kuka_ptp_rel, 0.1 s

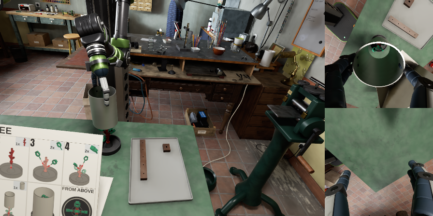R joints 0 65 13 13 -115 20, 700 -197 203, 1 0 -100, 95 -31 1, 126, tips 0 -75 146, 12 74 147, -12 74 147. L joints 8 14 117 -23 -96 -153, 541 326 278, -1 0 -100, 71 70 -1, 91, tips 0 54 145, 12 -54 147, -12 -54 147. Torso joints 783. Base. Camera 1060 661 631, -82 -16 -56, -25 97 9

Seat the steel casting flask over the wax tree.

R: PTP_REL {A1 0.00, A2 -0.10, A3 0.21, A4 0.01, A5 -0.11, A6 0.03}
L: PTP_REL {A1 0.05, A2 -0.89, A3 -0.93, A4 0.07, A5 1.70, A6 0.67}
L: GRIP(76.7)
